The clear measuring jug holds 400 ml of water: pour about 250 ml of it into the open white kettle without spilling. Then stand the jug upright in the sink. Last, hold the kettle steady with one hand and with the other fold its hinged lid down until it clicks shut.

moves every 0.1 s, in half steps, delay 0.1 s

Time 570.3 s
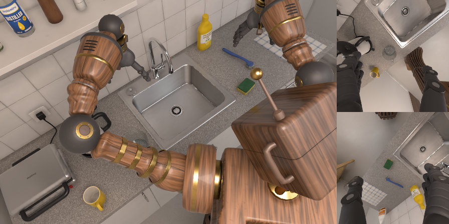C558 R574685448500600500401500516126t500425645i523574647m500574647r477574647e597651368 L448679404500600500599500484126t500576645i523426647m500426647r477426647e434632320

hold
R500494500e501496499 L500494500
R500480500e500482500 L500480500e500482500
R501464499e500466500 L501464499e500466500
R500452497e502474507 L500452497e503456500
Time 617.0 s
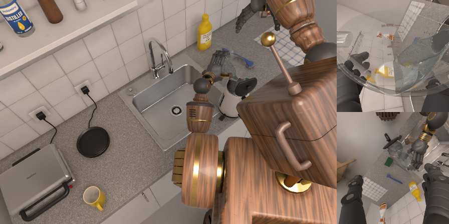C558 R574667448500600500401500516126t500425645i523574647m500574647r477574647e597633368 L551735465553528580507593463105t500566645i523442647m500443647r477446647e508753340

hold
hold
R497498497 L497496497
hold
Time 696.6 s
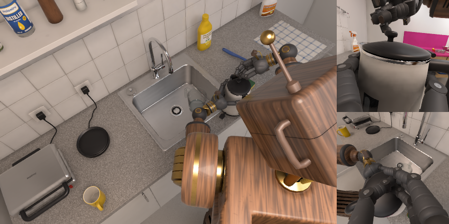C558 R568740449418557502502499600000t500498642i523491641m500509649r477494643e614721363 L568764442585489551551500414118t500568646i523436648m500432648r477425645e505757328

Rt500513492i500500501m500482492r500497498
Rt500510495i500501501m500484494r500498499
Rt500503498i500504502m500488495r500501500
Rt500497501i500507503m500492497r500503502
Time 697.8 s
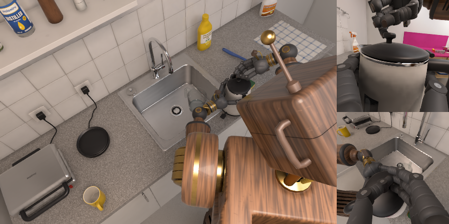C558 R568740449418557502502499600000t500492644i523499645m500506648r477500646e614721363 L568762442585488551551500414117t500567646i523436647m500433648r477428647e505757328

R504472493500502503500 L501478499
R515448487499506507500 L500472497
R529430477500508508500t500501500i500501501r500499500 L498470496
R547428469502508510500t500487505i500516506m500510504r500514505 L493466496499496499500
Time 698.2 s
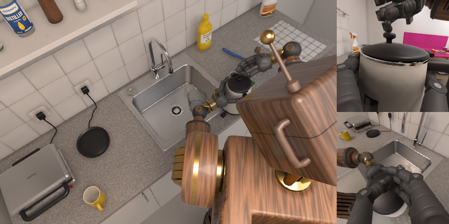C558 R570732448417555504505500600000t500492644i523499645m500506648r477500646e614722363 L568759443585488551551500414117t500567646i523436647m500433648r477428647e505757328

R562436462501506511500t500456508i500541508m500538506r500543508 L481466497499492499500
R572448457499506510500t500440503i500568501m500565500r500561503 L470468497500486500500
R574456454500506508500t500440496i500554498m500553497r500558497 L459470498501480499500
R577466451500504508500i500537495m500534494r500538494 L445468498500476497500
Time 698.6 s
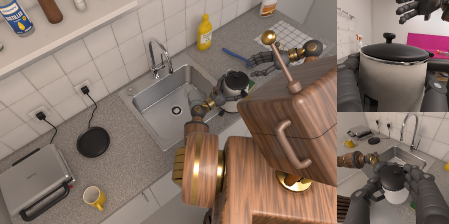C558 R584719441413549509511500599077t500453652i523544654m500549654r477543654e623727359 L563754443581489557558500418117t500567646i523436647m500433648r477428647e503758325

R578470452502504507500i500520494m500517494r500522494 L433466499500472497500
R576476453500504506500t500491496 L419464497501466499500
R570482456500504506500t500497499 L405464495501462499500
R558488463500502506500i500503499 L395464491501460499500
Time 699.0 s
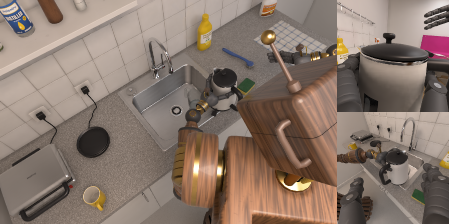C558 R601714431412545513514500599126t500425645i523572647m500573648r477572647e638732352 L546749444566488574575499434117t500567646i523436647m500432648r477428647e495759317

R545492471t500499500m500500499 L390466490503458500500
R530494479500500503500t500501500 L389472488503460500500
R518496486t500501500 L388476487501460499500
R510498492 L389480483501462499500
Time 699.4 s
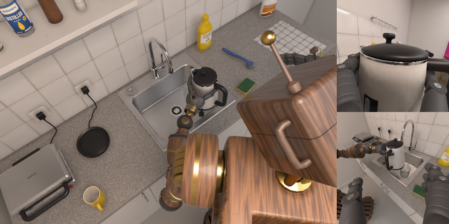C558 R610712426411543514515500599126t500424645i523574646m500573647r477574647e648733347 L522744443541488590591500458117t500567646i523436647m500432648r477428647e481757307

Rm500501500 L389484480503464500500
L387490478500464500500
L388494477500464500500
L390498475500466500500
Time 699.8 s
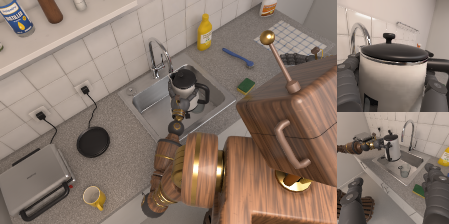C558 R610713426411543514515500599126t500425645i523574646m500574646r477574647e649733346 L497743439516488598599499484117t500567646i523436647m500432648r477428647e465750300

L390500473501468501500
L390500473501470501500
L391502471501472501500
L391502468500472500500
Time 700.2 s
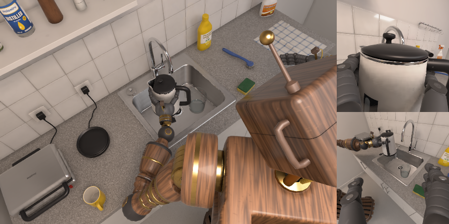C558 R610713426411543514515500599126t500425645i523574646m500574647r477574647e649733346 L472745434494489599600500506117t500567646i523436647m500432648r477428647e449740296

R503498494 L391502465501472501500
L392502464501472501500
L392502461501474501500
L393500460501476501500
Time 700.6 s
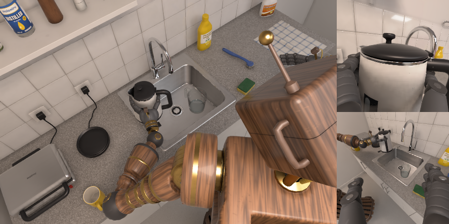C558 R610713426411543514515500599126t500425645i523574646m500574647r477574647e649733346 L448747427475489596597499525117t500567646i523436647m500432648r477428647e435726295

L393502460500476503500
L395500458500476503500
L393500457501476501500
L395500455501476501500
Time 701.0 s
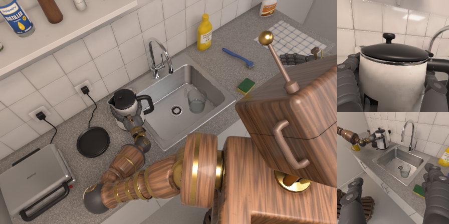C558 R610713426411543514515500599126t500425645i523574646m500574647r477574647e649733346 L424750419459490591591500541117t500567646i523436647m500432648r477428647e424710298

L394500453501476501500
L396500451503476503500
L397498450502476504500
L401498448500478503500
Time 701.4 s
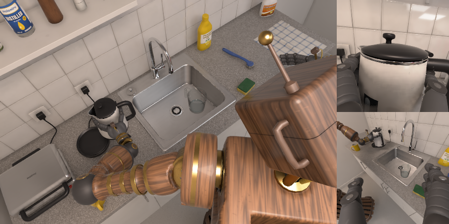C558 R610713426411543514515500599126t500425645i523574646m500574647r477574647e649733346 L401752409444490582583500556117t500567646i523436647m500432648r477428647e418697303

L410498450501480501500
L424496455501482501500
L439494463501486501500
L453494471501490501500
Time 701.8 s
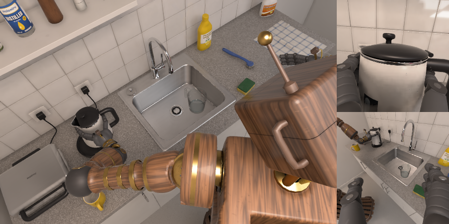C558 R610712426411543514515500599126t500425645i523574646m500574647r477574647e649733346 L382754399434490574575500567117t500567646i523436647m500432648r477428647e416689307

L465494476501492501500
L475496483501494501500
L484500488501496501500
L492498490
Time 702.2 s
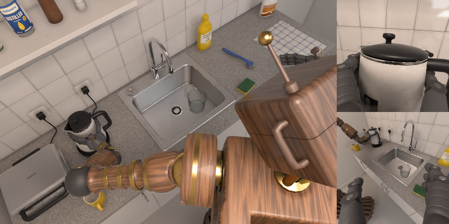C558 R610712426411543514515500599126t500425645i523574646m500574647r477574647e649733346 L374755395430489571571501570117t500567646i523436647m500432648r477428647e416688307

hold
hold
hold
hold
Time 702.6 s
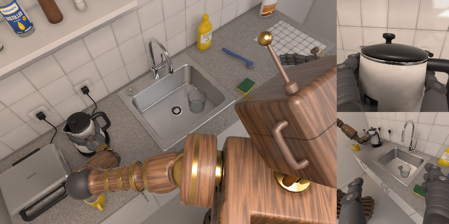C558 R610712426411543514515500599126t500425645i523574646m500574647r477574647e649733346 L374756394430489570571501571117t500567646i523436647m500432648r477428647e416690306

L503492500503500500500
R508498494 L504490498
R510498492 L507488498
hold
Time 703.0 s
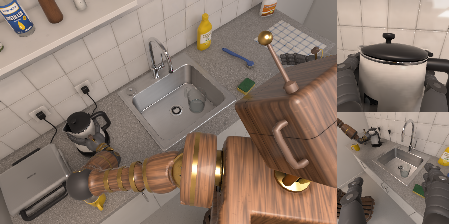C558 R610712426411543514515500599126t500425645i523574646m500574647r477574647e650733346 L374756394430489570571500571117t500567646i523436647m500432648r477428647e416691305

R508498497
hold
hold
hold
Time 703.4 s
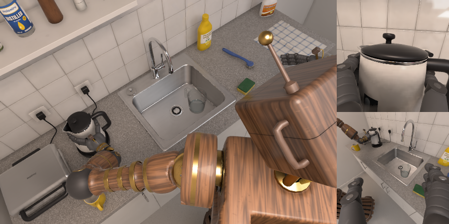C558 R611712426411543514515500599126t500425645i523574646m500574647r477574647e650733346 L374755394430489570571501571117t500567646i523436647m500432648r477428647e416690306

L504496496
L506500497
L506502497
L506502497
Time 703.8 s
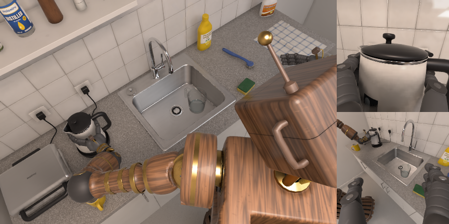C558 R611712426411543514515500599126t500425645i523574646m500574647r477574647e650733346 L374757394430489570571501571117t500567646i523436647m500432648r477428647e417692304

L506502497
L504502498
L504502498
L504502498
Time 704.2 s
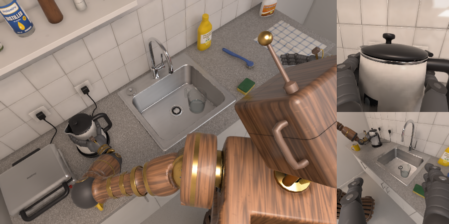C558 R611712426411543514515500599126t500425645i523574646m500574647r477574647e650733346 L374759394430489570571501571117t500567646i523436647m500432648r477428647e418697300

L504504498
L504502498
L504506496
L503510497
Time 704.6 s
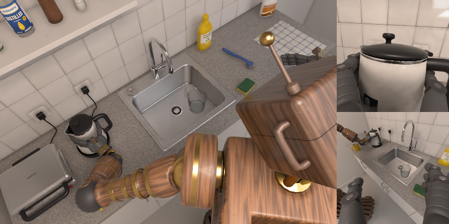C558 R611712425411543514515500599126t500425645i523574646m500574647r477574647e650733346 L375761394430488570571500571117t500567647i523435647m500432648r477428647e420701298

L500494500500500500500
L501492499
hold
hold
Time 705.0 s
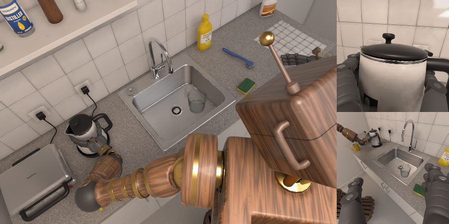C558 R611712426411543514515500599126t500425645i523574646m500574647r477574647e650733346 L374761394430489570571499571117t500567647i523435647m500432648r477428647e420701298

hold
hold
L503500497
L503508497499500501500t500475504i500514502m500513503r500510503
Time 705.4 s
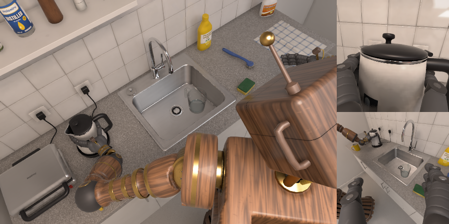C558 R611712425411543514515500599126t500425645i523574646m500574647r477574647e650733346 L374761394430488570571499571117t500567647i523435647m500432648r477428647e420701298

L506508497t500492502i500505501m500504501r500503501
Lt500501500i500499500m500499500r500499500
L503508497t500502500i500498500m500498500r500498500
Lt500503500i500498500m500498500r500498499
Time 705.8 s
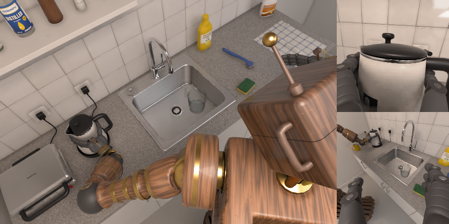C558 R611712425411542514515500599126t500425645i523574646m500574647r477574647e650733346 L375761394430488570570500571121t500568646i523433647m500430647r477426646e421703298

Lt500504500i500497500m500497499r500497499
Lt500513495i500485495m500487494r500489494
Lt500522488i500481492m500479488r500483489
Lt500517490i500484492m500485490r500488492
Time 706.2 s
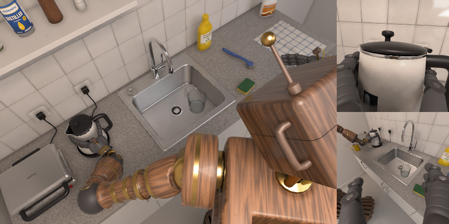C558 R611712425411542514515500599126t500425645i523574646m500574647r477574647e650733346 L375762394430488570571500571126t500576645i523425645m500422645r477419643e421703297

Lt500510493m500493495r500496496
Lm500500499r500501500
hold
L501500499
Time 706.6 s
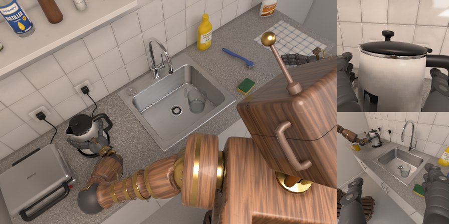C558 R611712425411542514515500599126t500425645i523574646m500574647r477574647e650733346 L375762394430488570571500571126t500589636i523413638m500412637r477412637e421703297

L505500494t500501500
L512500487
L520502478
L530504470
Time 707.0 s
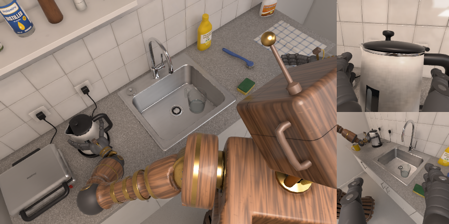C558 R611712425411542514515500599126t500425645i523574646m500574647r477574647e650733346 L377762392430489570571500571126t500590636i523412638m500412638r477412637e421703297

L539506463
L545506454
L546506453
L542506457
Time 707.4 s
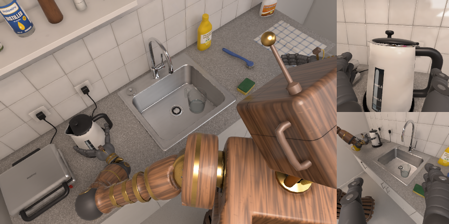C558 R611712425411542514515500599126t500425645i523574646m500574647r477574647e650733346 L385764383430489570571500571126t500590636i523412638m500412638r477412637e421701292

L534504466
L526502475
L513502485
hold
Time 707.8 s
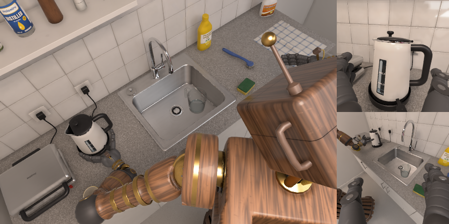C558 R611712425411542514515500599126t500425645i523574646m500574647r477574647e650733346 L392765376430489570570500571126t500590636i523412638m500412638r477412637e422701287

hold
hold
hold
hold
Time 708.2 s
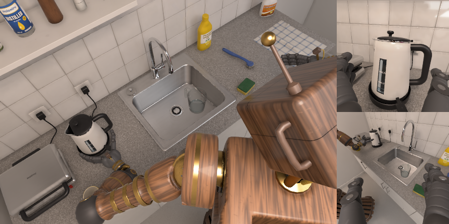C558 R611712425411542514515500599126t500425645i523574646m500574647r477574647e650733346 L392765376430488570571500571126t500590636i523412638m500412638r477412637e422702287

L500500500
L499502501
L496502502
hold
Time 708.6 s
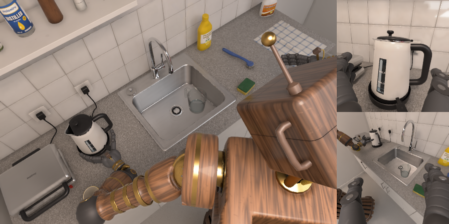C558 R611712425411542514515500599126t500425645i523574646m500574647r477574647e650733346 L392765376430488570571500571126t500590636i523412638m500412638r477412637e423702286

hold
hold
hold
hold
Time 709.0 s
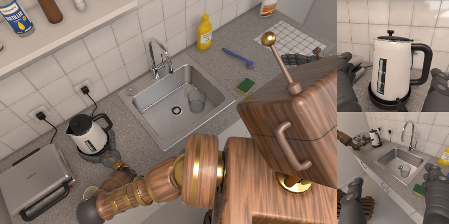C558 R611712425411542514515500599126t500425645i523574646m500574647r477574647e650733346 L392765376430488570571500571126t500590636i523412638m500412638r477412637e423702287

hold
hold
hold
hold
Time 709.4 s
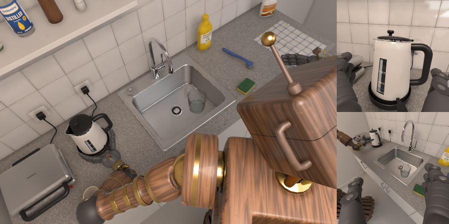C558 R611712425411542514515500599126t500425645i523574646m500574647r477574647e650733346 L392765376430488570571500571126t500590636i523412638m500412638r477412637e423702287

hold
hold
hold
hold
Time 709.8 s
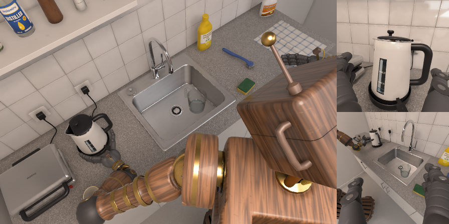C558 R611712425411542514515500599126t500425645i523574646m500574647r477574647e650733346 L392765376430488570571500571126t500590636i523412638m500412638r477412637e423702287

hold
hold
hold
hold
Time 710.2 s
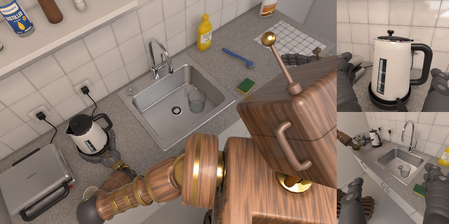C558 R611712425411542514515500599126t500425645i523574646m500574647r477574647e650733346 L392765376430488570571500571126t500590636i523412638m500412638r477412637e423702287

done
